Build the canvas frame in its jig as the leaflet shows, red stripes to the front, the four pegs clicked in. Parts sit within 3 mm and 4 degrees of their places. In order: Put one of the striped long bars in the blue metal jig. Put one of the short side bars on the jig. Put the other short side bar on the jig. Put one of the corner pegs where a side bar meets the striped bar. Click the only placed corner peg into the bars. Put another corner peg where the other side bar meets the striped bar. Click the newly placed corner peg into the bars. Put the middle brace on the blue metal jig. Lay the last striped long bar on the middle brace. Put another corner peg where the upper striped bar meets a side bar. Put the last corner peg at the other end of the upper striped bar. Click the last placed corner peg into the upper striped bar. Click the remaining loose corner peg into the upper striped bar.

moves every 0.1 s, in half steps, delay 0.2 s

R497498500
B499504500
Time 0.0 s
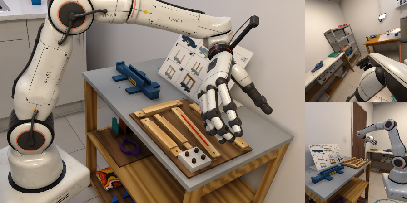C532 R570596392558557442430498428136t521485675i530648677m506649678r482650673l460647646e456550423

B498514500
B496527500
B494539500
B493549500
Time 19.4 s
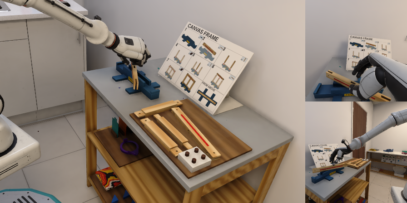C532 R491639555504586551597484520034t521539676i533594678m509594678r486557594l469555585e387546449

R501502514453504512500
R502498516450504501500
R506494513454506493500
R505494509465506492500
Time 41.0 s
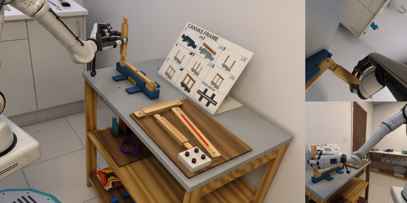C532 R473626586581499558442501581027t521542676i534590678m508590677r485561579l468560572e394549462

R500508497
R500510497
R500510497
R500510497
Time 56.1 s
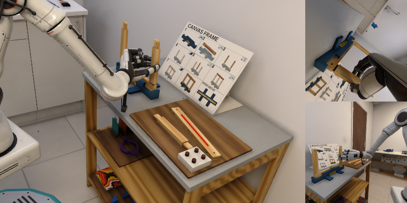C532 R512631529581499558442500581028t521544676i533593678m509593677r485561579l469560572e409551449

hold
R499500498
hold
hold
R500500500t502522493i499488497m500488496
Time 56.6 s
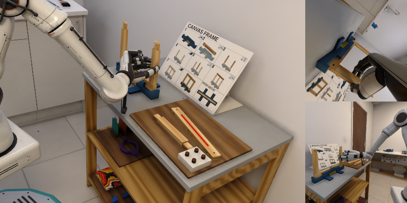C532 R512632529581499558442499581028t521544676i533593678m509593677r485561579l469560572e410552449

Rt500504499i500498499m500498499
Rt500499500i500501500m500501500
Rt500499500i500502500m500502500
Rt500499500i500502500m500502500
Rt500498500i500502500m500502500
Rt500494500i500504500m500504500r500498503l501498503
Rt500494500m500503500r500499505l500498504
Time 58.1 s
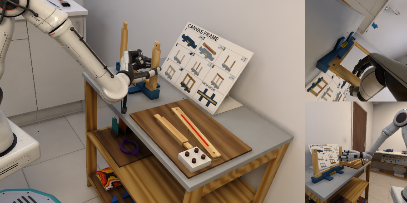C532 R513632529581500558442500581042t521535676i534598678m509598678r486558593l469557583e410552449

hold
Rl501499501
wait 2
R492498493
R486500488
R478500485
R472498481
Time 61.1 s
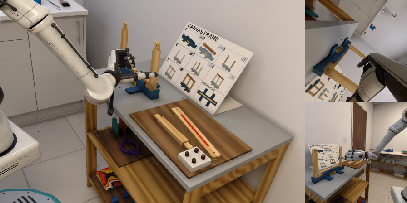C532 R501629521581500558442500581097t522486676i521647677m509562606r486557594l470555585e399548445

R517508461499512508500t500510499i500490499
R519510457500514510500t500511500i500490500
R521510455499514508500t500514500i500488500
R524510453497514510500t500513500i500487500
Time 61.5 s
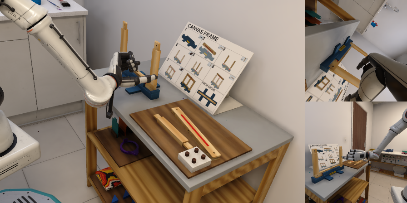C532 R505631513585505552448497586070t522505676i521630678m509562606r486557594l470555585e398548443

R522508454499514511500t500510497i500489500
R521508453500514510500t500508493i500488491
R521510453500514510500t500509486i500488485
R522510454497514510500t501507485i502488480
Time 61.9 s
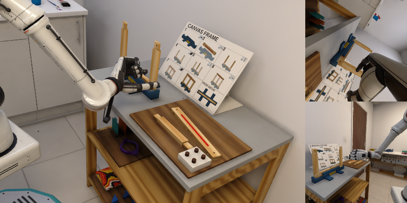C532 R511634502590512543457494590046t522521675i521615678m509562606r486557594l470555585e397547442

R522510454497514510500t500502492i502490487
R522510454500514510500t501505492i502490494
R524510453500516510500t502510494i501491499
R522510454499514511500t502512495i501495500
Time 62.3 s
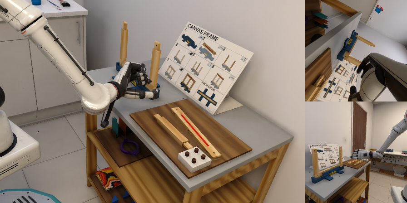C532 R515637493592518535466492594030t522529660i523600658m509562606r486557594l470555585e397547441

R521508455497514510500i501495500
R522508454499514508500t500504500
R522508454500514510500t500501500
R522510454499514511500t500501500
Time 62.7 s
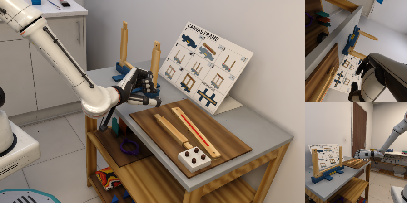C532 R521640482593525526476490597015t524541655i525592657m509562605r486557594l470555585e398547439

R524510453497516510500t500502500
R522510454497516510500t500500499i500497499
R522510454499514511500t500503498i500495498m500500497r500501497l500500498
R522508454500514510500t500501500i500499500m500501500r499500500l501500500
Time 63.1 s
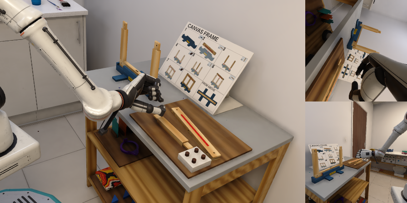C532 R527643470593533514489489599012t524543655i525590657m509562605r486557594l470555585e399548438

R524510453500514510500m500500501r500500501l500500501
R522510454497514510500t500500501l500500501
R524508453497514510500
R524508456499514508500
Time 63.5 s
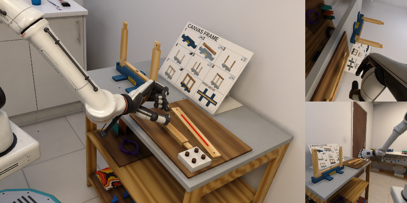C532 R531645461592540507498489599010t524544654i525588656m509562605r486557593l470555584e400548437

R522510454500514510500
R522510454499514511500
R524508456499514508500
R524508456499514508500
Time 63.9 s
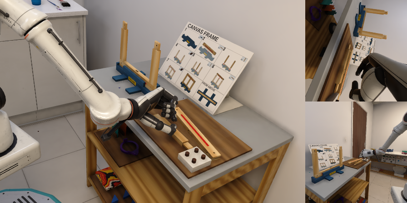C532 R538649449588547496510490599009t524544655i525588657m509562605r486557594l469555585e404549435

R522508454497514510500
R522508454499514511500
R524508456500514510500
R520508461499514508500
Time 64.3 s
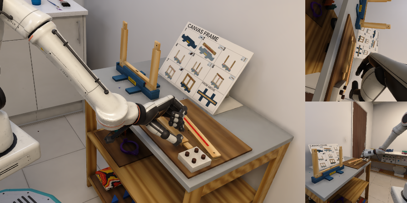C532 R543651438583554487521492598009t524544655i525588657m509562605r486557594l469555585e407551433

R517506466499512506500
R511504476498508504500
R508500484
R502498493500502500500
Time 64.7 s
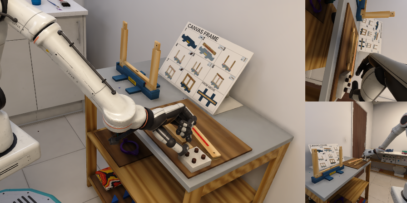C532 R547654429578559480530493595009t524544655i525588657m509562605r486557594l469555585e410552432

R499498498500502500500
hold
hold
hold
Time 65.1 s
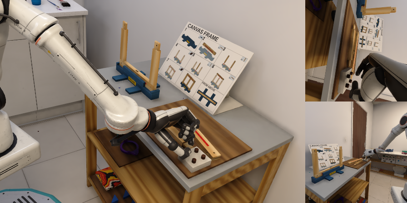C532 R548654428578559478531494595009t524544655i525588657m509562605r486557594l469555585e410552432

hold
hold
R497498502
hold
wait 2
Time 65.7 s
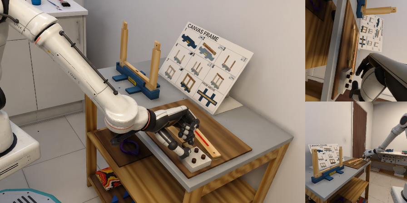C532 R548654428578559478531494595009t524544655i525588657m509562605r486557594l469555585e410552432

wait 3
R498510501
R498522501
R500528500
R500526500
R498520501
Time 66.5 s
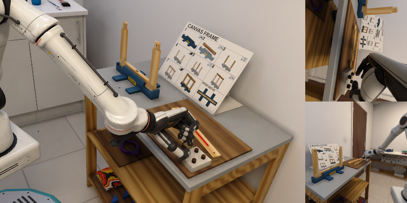C532 R548656428577559478531494595009t524544655i525588657m509562605r486557594l469555585e411552432

R497514502
hold
hold
Rt502503501i500497500
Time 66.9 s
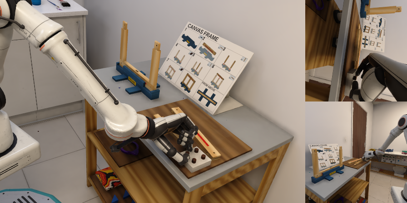C532 R548661428578559478531494595009t523544654i525588657m509562605r486557594l469555585e414554431

Rt502505501i500495500
Ri500495500
Rt502504500i501495500
Rt502503500i501495500
Rt502503500i501494500
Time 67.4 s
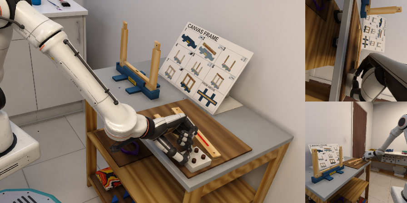C532 R548661428578559478531494595004t523548655i525584657m509562605r486557594l469555585e414554431

Rt501499500
R499504498t501501499i500498498
Rt501504498i500496497m500500497r500500497l501500497
Rt502507497i501494496m500499495r500500496l501501496
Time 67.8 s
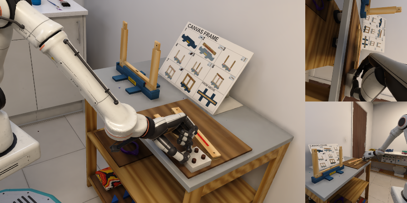C532 R548661428578559478531494595001t523549655i526581658m509562605r486557594l469555585e414554431

Rt502507497i501493496r500500496
Ri501493497m500500495r500500496l501501496
Rm500500495r500500496
Rr500500496l501501497
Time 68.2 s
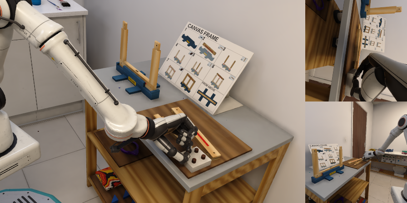C532 R548661428578559478531494595000t523551654i526581656m509561601r486557590l470556581e414554431

Rm500500496r500501496l500501497
Rt502507497i502492496m500500496r500501496l500501497
R498492501t502509496i502490495m500500496r499501496l500501497
R498482501i502489495m500501496r499501497l500501497
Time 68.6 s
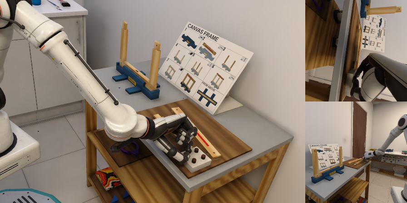C532 R548661428578559478531494595000t524551653i526580656m509561595r486558585l470558576e414554431

R498470501t501508497i501491496r499501497
R497464502t501505499i501494498m500502498r500502498l500501498
R491468515506502501500t500504499i501496498m500502498
R486478531517506502500i501495498r500502499
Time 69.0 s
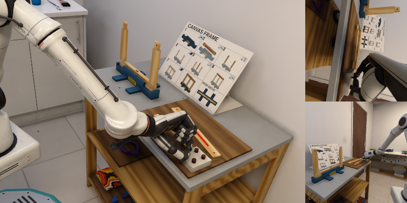C532 R548657428578559478531494595000t524551653i526580657m509562590r486559581l469559573e411552432

R477484554527512502500r499502499
R470486575537516501500t501505498i501494497
R459490594546520500500t501506498i501493496
R452494604552524502500t501508497i501492495
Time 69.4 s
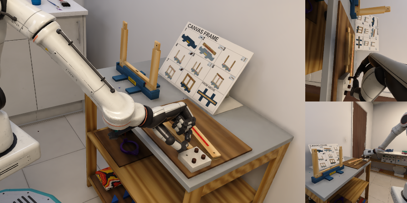C532 R544652437575563482538481591000t524550654i526580657m509564588r486561579l469559572e405550435

R449496607554524503500t501509497i502491495
R448496605552524505500t501510496i502490495
R447496603551524506500i502489495
R445496602549522507500
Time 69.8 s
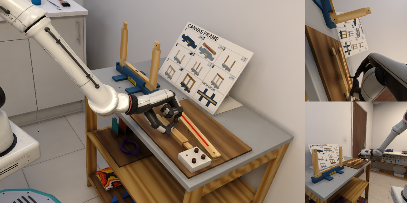C532 R534651460571570495554450568000t524551654i526580656m509564588r485561579l469560572e397547441

R445496597546522507500
R446496596546522507500
R448496592543522509500
R447498591541520511500
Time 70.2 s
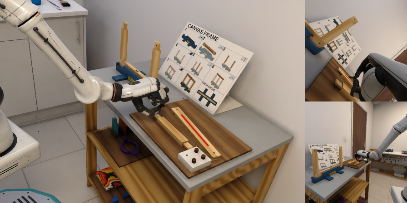C532 R522650483567574508567435536000t523551654i526580657m509564588r485561579l469560572e391546445

R447496591540520512500
R448498589541522513500
R448498589541522516500
R448500589539522517500
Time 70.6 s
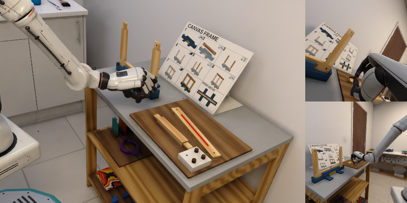C532 R509650503564574521576435502000t523551654i526580657m509564588r485561579l469560572e387546448

R448502592539522520500
R448504595539524523500
R447506598540526527500
R444508600539528530500
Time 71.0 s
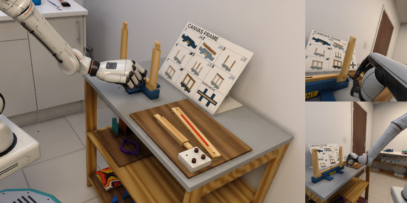C532 R497650524559574532581449470000t523551654i526580657m509564588r485561579l469560572e387547454

R445512602539530533500
R444516603539532536500
R444518606538532539500
R446520606537532540500
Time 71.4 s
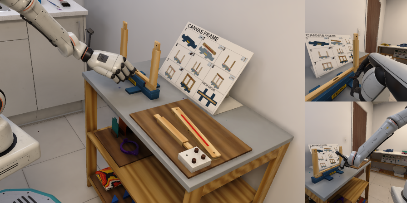C532 R484653546551575542578481440000t523551654i526580657m509564588r485561579l469560572e388549465

R451520603534530540500
R458520595530526538500
R471516579525520531500
R481512563519514524500
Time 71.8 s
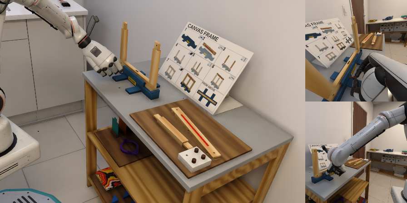C532 R471658569542576550560518422000t523551654i526580657m509564588r485561579l469560572e390554478

R495506539512506516500
R506502521506502508500
hold
R506498501
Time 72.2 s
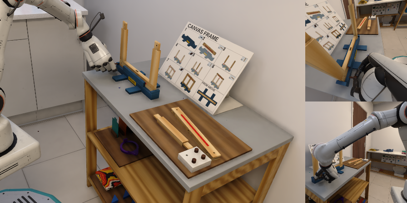C532 R466661581535576554547536419000t523551654i526580657m509564588r485561579l469560572e393558484

R503496498503498500500t501508497i502491495
Rt501504499i501494497
Rt501503499i501495497
hold
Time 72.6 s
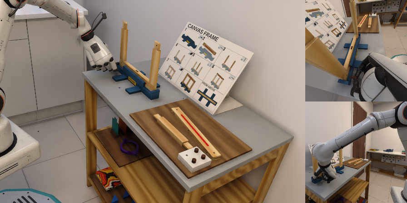C532 R467661582535576555547537420000t523551654i526580657m509564588r485561579l469560572e393557484

hold
Rt500505498
R502498496
hold
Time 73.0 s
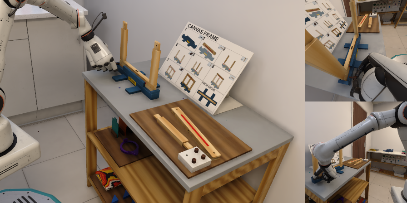C532 R467661582534576555547537420001t524550654i526580657m509564588r485561579l469560572e393557484

R502498496
hold
hold
hold
